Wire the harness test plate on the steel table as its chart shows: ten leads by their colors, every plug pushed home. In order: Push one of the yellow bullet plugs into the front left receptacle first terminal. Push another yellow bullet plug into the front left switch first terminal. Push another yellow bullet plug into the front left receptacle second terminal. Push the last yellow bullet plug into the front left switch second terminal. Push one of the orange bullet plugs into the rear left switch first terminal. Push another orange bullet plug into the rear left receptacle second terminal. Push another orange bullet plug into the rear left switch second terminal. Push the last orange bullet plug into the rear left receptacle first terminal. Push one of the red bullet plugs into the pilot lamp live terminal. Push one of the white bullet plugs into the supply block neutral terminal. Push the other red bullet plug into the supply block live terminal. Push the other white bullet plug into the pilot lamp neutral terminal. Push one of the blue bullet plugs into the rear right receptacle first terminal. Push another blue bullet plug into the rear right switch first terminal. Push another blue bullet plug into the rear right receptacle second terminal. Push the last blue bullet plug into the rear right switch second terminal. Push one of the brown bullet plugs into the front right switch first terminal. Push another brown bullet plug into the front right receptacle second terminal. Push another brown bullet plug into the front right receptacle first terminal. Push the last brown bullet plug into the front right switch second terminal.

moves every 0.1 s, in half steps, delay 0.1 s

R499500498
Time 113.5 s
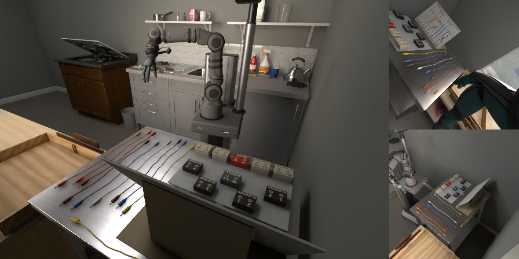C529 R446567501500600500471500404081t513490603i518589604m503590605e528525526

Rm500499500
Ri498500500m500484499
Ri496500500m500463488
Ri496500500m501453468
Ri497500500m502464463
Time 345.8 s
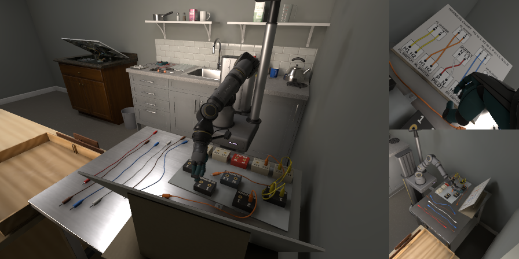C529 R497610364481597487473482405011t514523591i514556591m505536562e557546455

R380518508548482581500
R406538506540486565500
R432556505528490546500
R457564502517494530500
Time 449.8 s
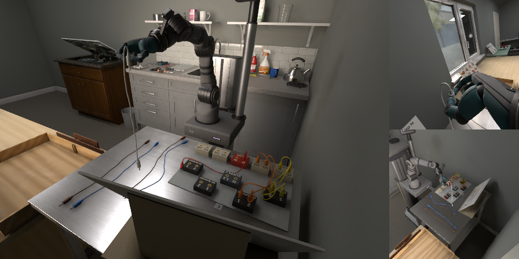C529 R459530383493547412400500508002t516529590i517549591m506538553e513527496

R529618486t501506497i500494497
R525616490t501508496i499493496
R535596490500494500500t501509495i499491494
R555568487500490500500t501511494i501490494
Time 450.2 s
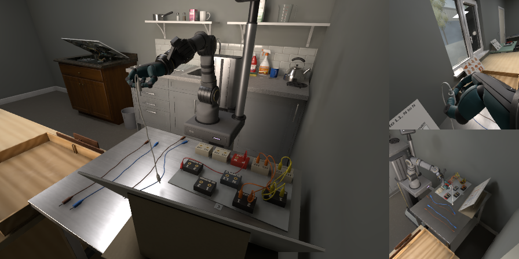C529 R464548381496547412400501505002t517529590i515549591m506538553e515527497

R591546479500484500500t501513493i502489494
R627536470502480499500t501514492i503488493
R652540465502472499500t501510495i502491496
R659554464502466499500t500506497i501495497
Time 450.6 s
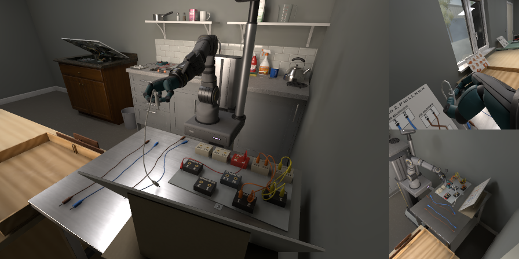C529 R485556376507547412400501493002t517529590i515549591m506538553e518527498

R654570471500460500500
R646584481500454500500
R640596495500452500500
R640606510502454499500
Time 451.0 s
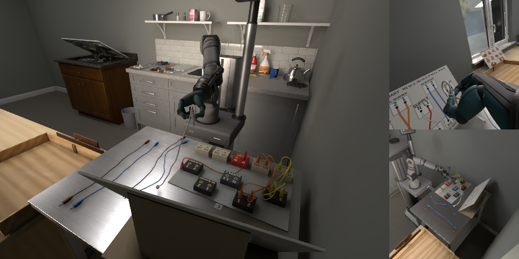C529 R510569373527547416405500469002t517529590i515549591m506538553e519527497

R643626520502458499500t499507496i501494497
R642646526502464499500t499508496i501493497
R631662524499470498500i501492497
R608666520499476498500t500510495i502491495
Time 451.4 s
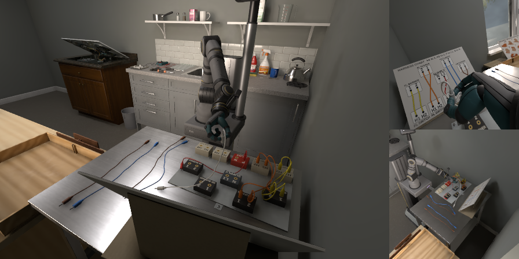C529 R532593377542548423412500452002t516529590i515549592m506538553e519528492

R577654514499482498500t501511494i502490494
R546632509i502489494
R522602506t501512494
R508572504
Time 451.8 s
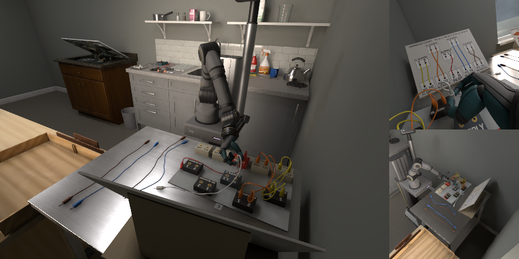C529 R541612379547547426416500447002t516529590i515549592m506538553e517535477

R500544503t500510495i502490495
Rt500507496i501493496
hold
hold
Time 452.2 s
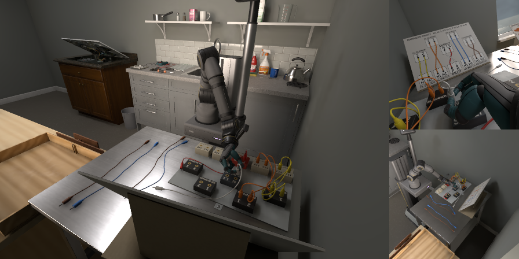C529 R541618379548547426416501446002t516529590i515549592m506538553e516538473

hold
hold
hold
hold
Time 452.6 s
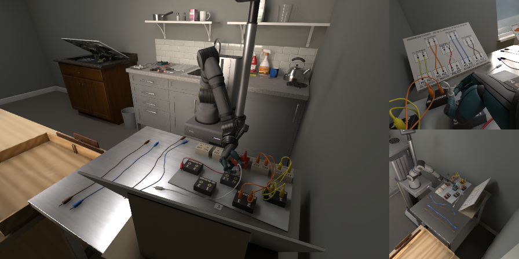C529 R541618379547547426416501446002t516529590i515549592m506538553e516538473

hold
R497504500508500504500
R494510499514500509500
R494514499514500509500
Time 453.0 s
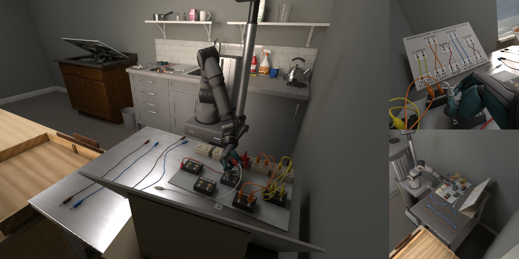C529 R541619379546552428416500446002t516529590i515549592m506538553e516538473

R496514501
R498512501504500502500
R501510504
hold
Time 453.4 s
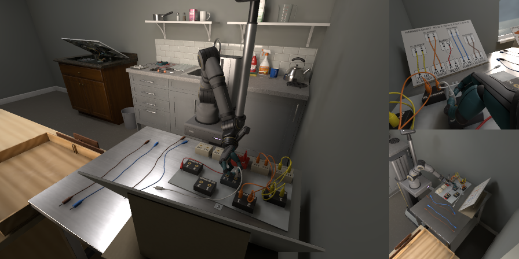C529 R540621379545554429416500446002t516529590i515549591m506538553e517538473

hold
Rt500509496i502491496
Rt500511495i502490495
Rt500512494i502489494
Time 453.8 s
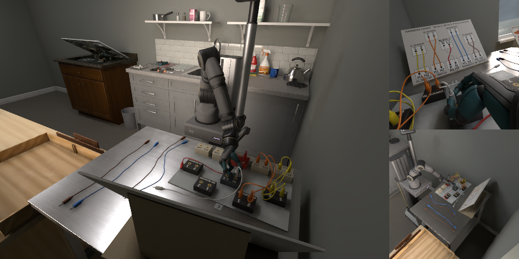C529 R541621380545555429416500446002t516529590i516549592m506538553e517538472

Rt500514493i502487492
Rt501515492i503486491
Rt501516491i503485490
hold
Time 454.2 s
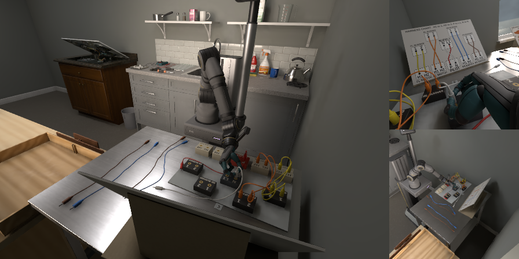C529 R541621380545555429416500446002t516529590i515549592m506538553e517538473

hold
R500502500
R500504500
hold
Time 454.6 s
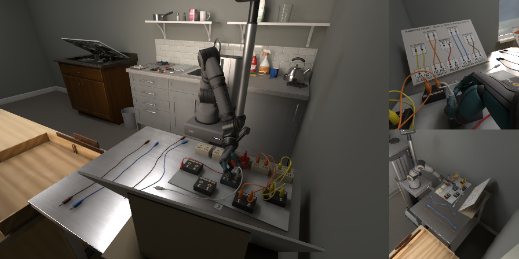C529 R541621380545555429416500446002t516529590i516549592m506538553e517538472

hold
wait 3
R498504501t501519489i504482488
R498506501t501519488i504482487
R498506501503500500500
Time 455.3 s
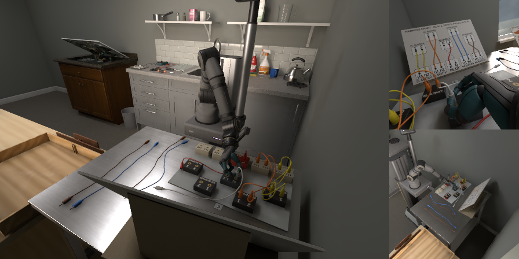C529 R541621380545554429416500446002t516529591i515549592m506538553e517538472

R498508501504500502500
R500506500502500503500
R498506501499500506500
R498508501497500507500
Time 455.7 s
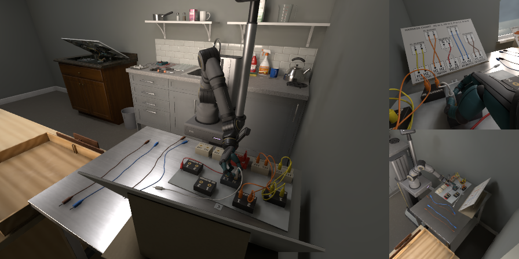C529 R541622380544556430416499446002t516529591i515549592m506538553e517538472

R498508501496500508500
R498510501496500508500
R500512500496500508500
R500512500496500508500
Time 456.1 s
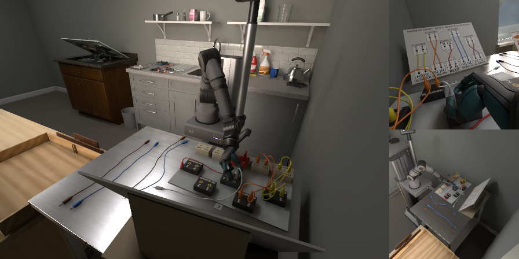C529 R540622380542556428416494447002t517529591i515549592m506538553e518539471

R500514500496500508500
R500514500496500508500
R500516500497500507500
R500516500497498507500
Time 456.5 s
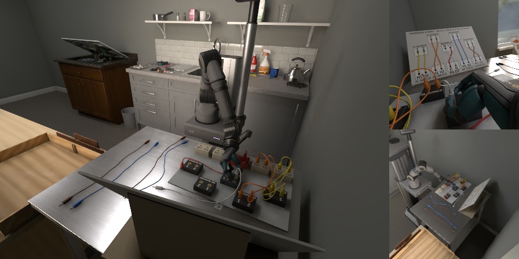C529 R540623380539555426416489447002t518529591i515548591m506538553e518540469

R500516500497498507500
R500516500496500508500
R502516499496500508500
R500512500496500508500
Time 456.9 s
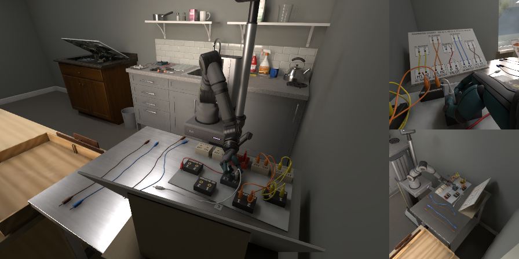C529 R540624380537555425417483447001t518529591i515548591m506538553e519542468

R500512500497500507500
R500514500498500504500
R500516500t497519487
hold
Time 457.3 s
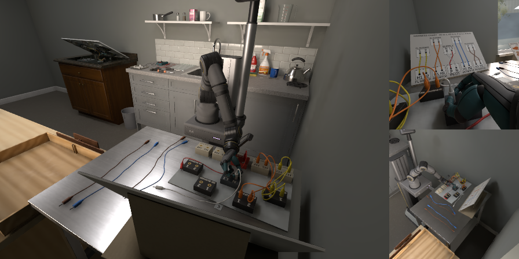C529 R540625380535554424417480448001t519529590i515549591m506538553e519542467

hold
Rt499519488i504482489
hold
hold
R500506500t498510495i502490495
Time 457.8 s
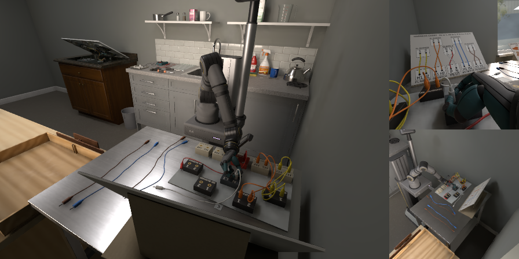C529 R540625380535554424417480447000t520530590i515549591m506538553e519543467

R497502500t499500500i500499500
R499500498t499498500i500501500
Rt499498500
Rt500497500i500502499
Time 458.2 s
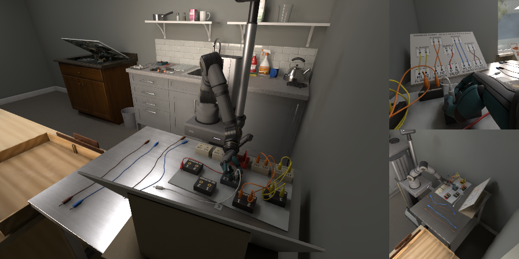C529 R540625380535555424417481447003t519528590i515550591m506538553e519542467

Rt500497500i500503500
Rt498494501i499506500m500499503
Rt496495500m500499506
Rt496497500m500499506
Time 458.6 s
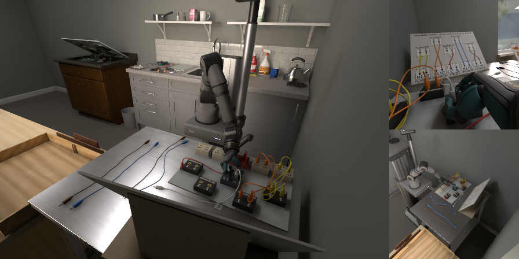C529 R541625380535555424417481447010t518523591i515555591m506537556e519542467

Rt497499500m500500505
Rt497500500m500500504
hold
R493494507t497500500
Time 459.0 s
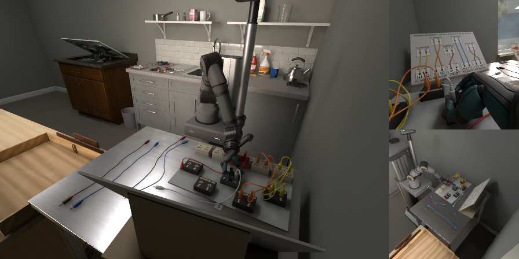C529 R541625380535555424417481447011t516523590i514556591m506536562e519542467

R488482521t497500500
R479460535501500502500m500500501
R473434544501502504500
R461424538506506515500t501500500
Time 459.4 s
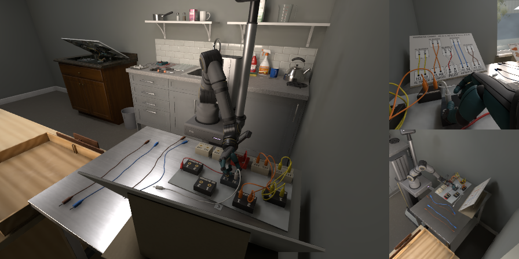C529 R538620384535556425417480447011t513523590i514556591m506536562e519538473

R450428519514510529500
R440446502526516546500
R428466493539520561500
R425482495552520566500
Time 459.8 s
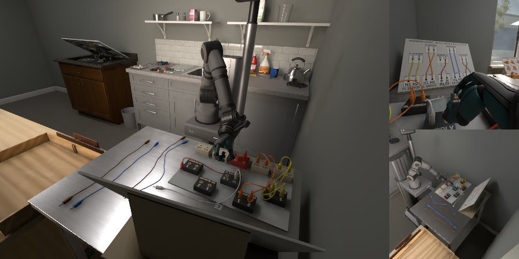C529 R529611386516569429419468451011t514523590i514556591m505536562e521531483

R429492504563516563500
R442494512570510556500
R456496522576502547500
R475496528579494534500
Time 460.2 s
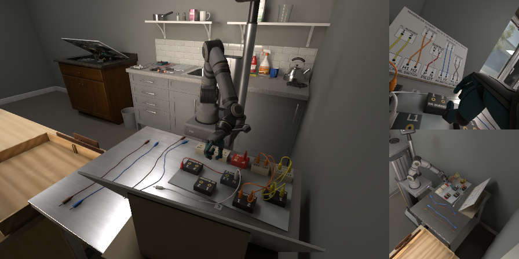C529 R518610388485589457427461444011t514523590i514556591m506536563e522531483

R492498530582486525500
R509502530579478514500
R523508528572470505500
R528518522559468500500
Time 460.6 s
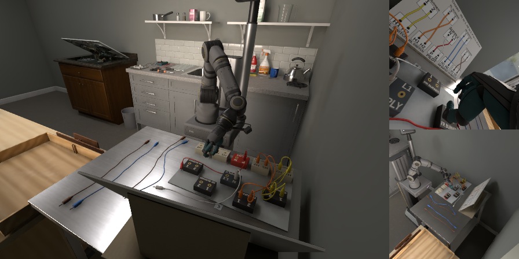C529 R518611394477597496437482425011t514523590i514556591m505536563e521532483

R526530516544472496500
R519534509529480496500
R511532505515488497500
R504522502
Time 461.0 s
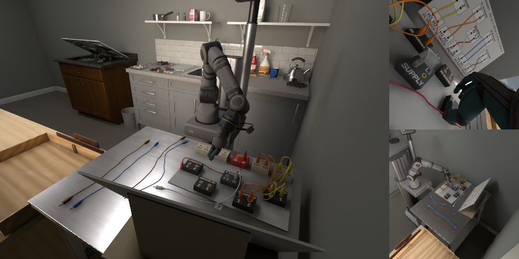C529 R522616396478597513448500415011t514523590i514556591m505536563e520533480

R500512503
hold
hold
hold
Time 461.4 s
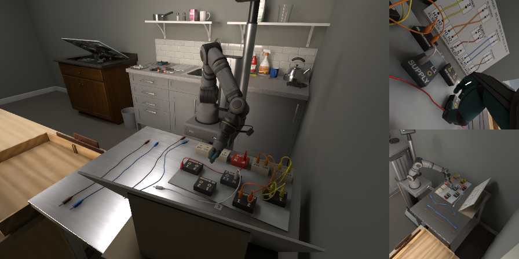C529 R522617397478597513448500415011t514523590i514556591m505536563e520533479

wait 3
R494504502501498502500t500497500i500502500
R491512504
R483526510502494503500
R477536512504492505500
R472544515504492505500
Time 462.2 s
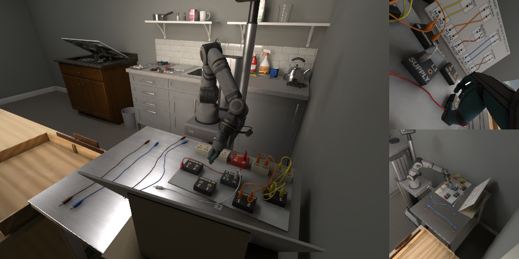C529 R520619397476596514450500414015t514520590i514558591m505536563e519534479

R470548517504492505500
R474546516502494503500
R479540512
R486534508501498502500
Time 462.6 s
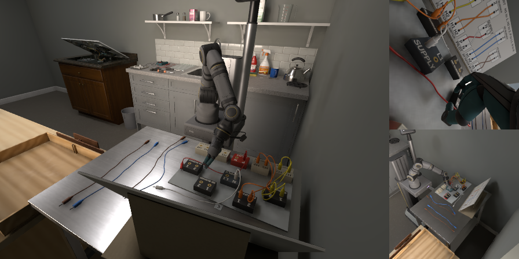C529 R516628400473595514454500411015t514520590i514558591m505536563e518535477

R489528505
R491522504
R492516503
hold
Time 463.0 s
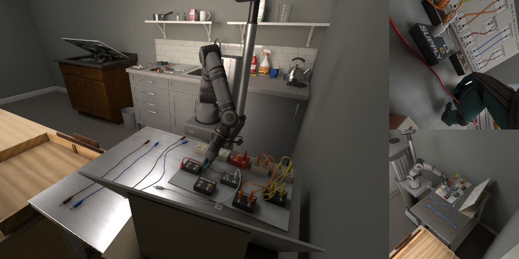C529 R514631401472595515454500411015t514520590i514558591m505536563e518536476

hold
hold
Rt500503500i500498500
Rt500505500i500496500
hold
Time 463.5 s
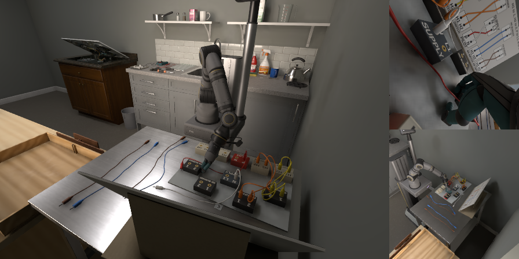C529 R514632401472595514454500411012t514522590i514557591m505536563e518536476

Ri500496501
Rt500502500i500496501
Ri500496501
Rt500502500i500495500
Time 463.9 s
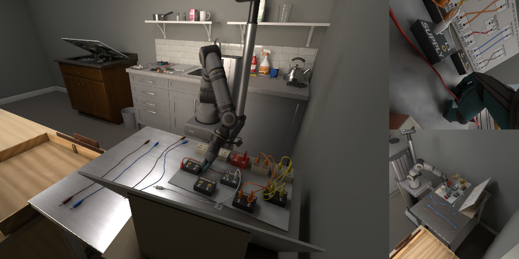C529 R514632401472595514454500411006t514526590i515552591m505536562e518536476

Rt500503500i500495500
Ri500496500
Rt500503500i500496501
Rt500503500i500496501
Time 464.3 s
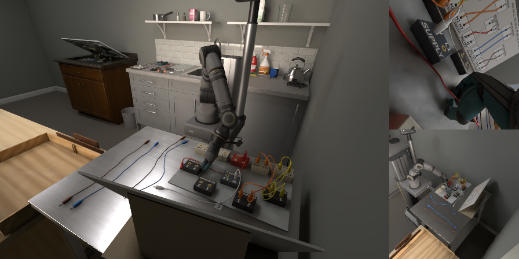C529 R514632401472595514454500411001t514528590i516547591m505536562e518536476

Rt500503500i500496500
Rt500504500i500496500
Rt500504500
Rt500504500i500496500
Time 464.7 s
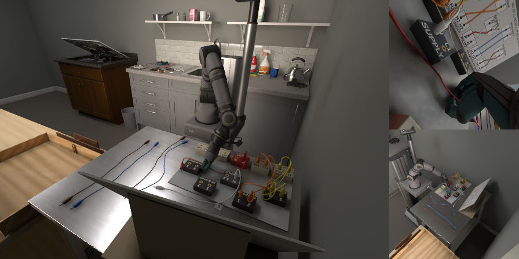C529 R514632401472595515454500411000t514532590i516543591m505536562e518536476

Rt500504500
Rt500500499i500499500
Rt501508495i501493495m500500499
Rt503515490i503487490m500500497
Rt503519487i503483486
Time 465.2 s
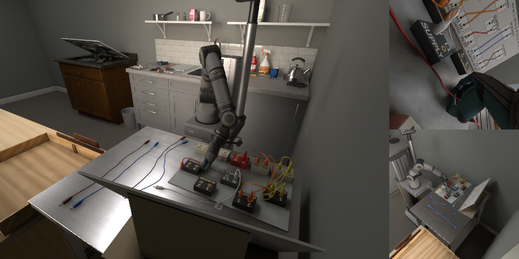C529 R514632401472595515454500411000t514535589i518540590m505536561e518536476

Rt503517489i502485489m500500497
Rt504517489i503485488m500500497
Rt505518488i504484487
Rt505519487i504484486m500500497
hold
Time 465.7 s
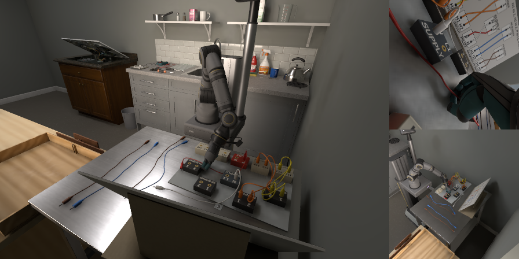C529 R514632401472595515454500411000t513535590i516540591m505536557e518536476

Rm500500497
hold
Rm500500498
Rm500501498
R497496500
R497488500
R497472500
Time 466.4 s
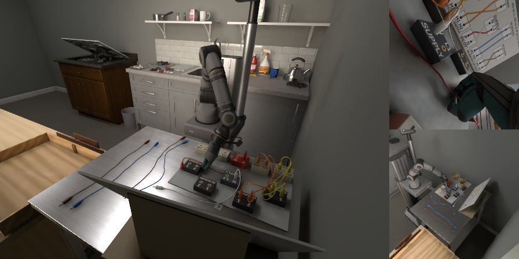C529 R514632401473595515454500411000t513535590i516540591m505537553e518536476

R498454501t504515490i503486489
R498448501t503511493i502490492m500501499
R498452501t503509495i502491494
R500466500i502491493
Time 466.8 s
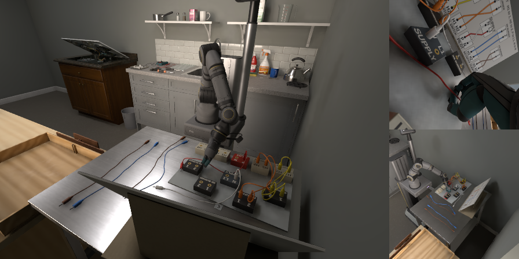C529 R514625401473595514454500411000t513535590i517540591m505538552e518533480

Rt503510494
Ri502490493
R497498500t503511494
Ri502490492
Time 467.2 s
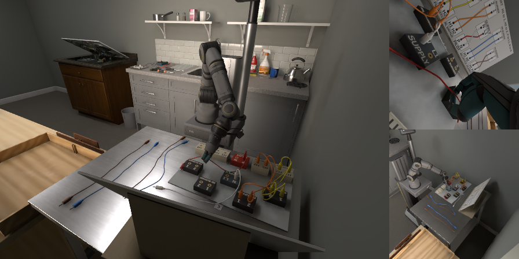C529 R514622401472595515454500411000t513535590i516540591m505538552e518533481

Rt503512493i502489492m500499501
hold
Rt504512492i503489491
Rt504513492i503488491
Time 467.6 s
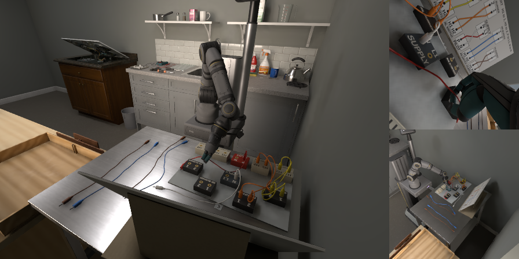C529 R514622401472595515454500411000t513535590i516540591m505537553e518533481

hold
Ri503488490
Rt504514491i503487490
Ri503487489
Rt504515491
Rt504515490i503486489
Ri503486488
Rt504516490
R490498507t504516489i503485487
R483498514
R472498525t505517489i504485487
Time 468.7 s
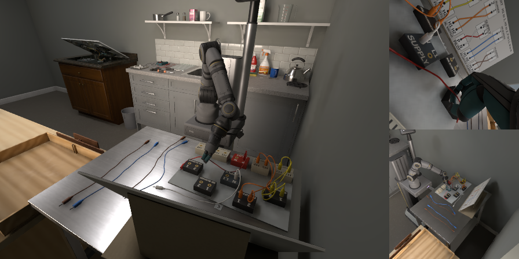C529 R513622401472595515454500411000t513535590i517541591m505537553e518532482

R463498534t505517488i504484486
R456498539
R453496541
R453498541t505519487i504483485
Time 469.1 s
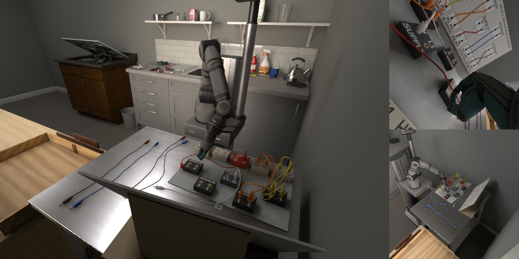C529 R507622407472595514454500411000t513535590i516541591m505537553e518530487

R452498542500498500500
R454500543500492500500
R456500542500484500500t505519486
R459502539500476500500i504483484
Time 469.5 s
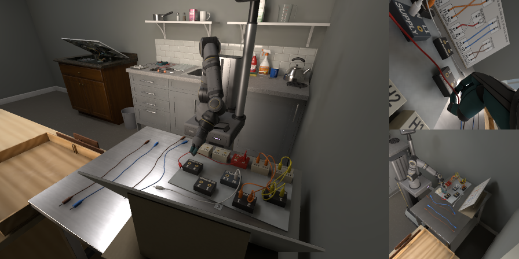C529 R501622413472595514456500410000t513536590i516541592m505537553e518527494

R460504536500468500500
R461506535500460500500
R462508537500456500500
R464508536500452500500
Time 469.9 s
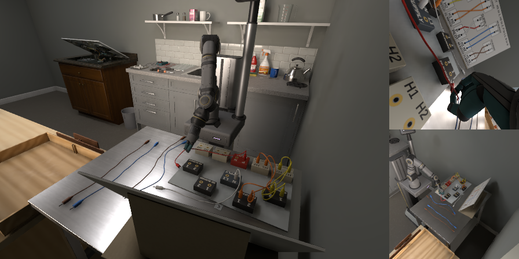C529 R494623419470595507476500403000t513536590i516541592m505537553e519526501

R465510537502452499500
R467508533500456500500
R469508529500462500500
R475512523499468498500
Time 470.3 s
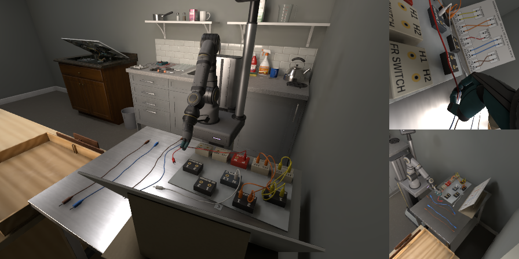C529 R488624424469595500501500400000t513536590i516541592m505537553e520525505

R480518520500472497500
R487524512
R490526507500490500500
R497524502
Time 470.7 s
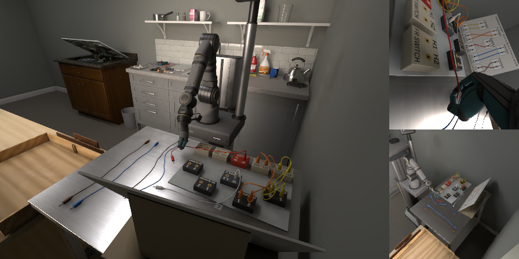C529 R486627427470595496513500401000t513536590i516541592m505537553e518526503

R497518500
R498512501
hold
hold
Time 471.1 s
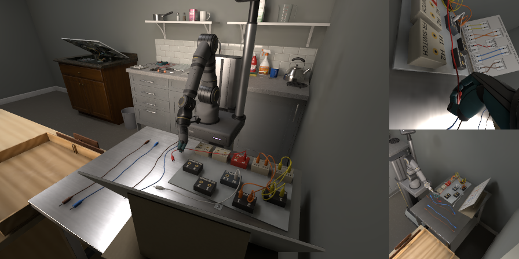C529 R486629427469595495513500401000t513536590i516541592m505537553e516526502

hold
hold
hold
R499500498
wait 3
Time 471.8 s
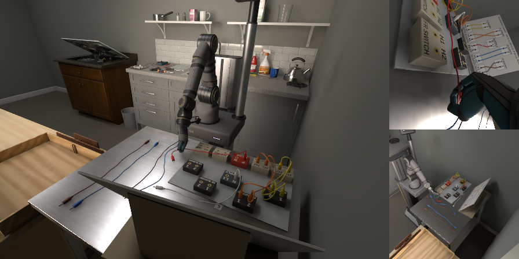C529 R486630427469595495513500401000t513536590i516541592m505537553e516526502

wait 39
R504508502t505518487i504484485
R510514503t503508494i501494493m500500503
R510514503t501492499i498512499m500499504
Rt501481500i498519500m500499508
